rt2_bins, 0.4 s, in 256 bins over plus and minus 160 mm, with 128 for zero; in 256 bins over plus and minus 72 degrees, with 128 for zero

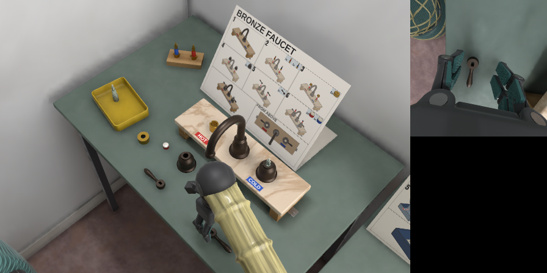R 437 -437 49, 0 0 -100, 81 -58 0, 64. Camera -14 -563 1129, 54 18 -82, 29 -96 -1

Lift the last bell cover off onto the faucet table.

0 172 103 176 128 128 78 109
